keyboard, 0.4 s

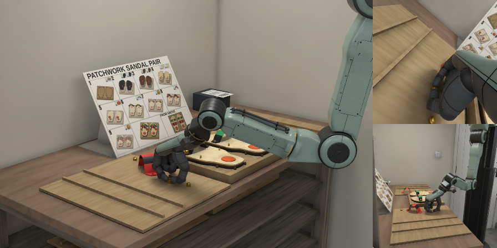R -41 662 1585, -3 100 2, -78 -3 63, 1, tips 22 40 129, 25 67 132, 8 52 89, -13 48 80. Base. Camera 673, 0 29 96, 100 -1 0

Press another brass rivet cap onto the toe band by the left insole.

> r4 x1 thumb 2 9 -5 index 2 -7 -5 middle 0 0 -5 ring 0 0 -5
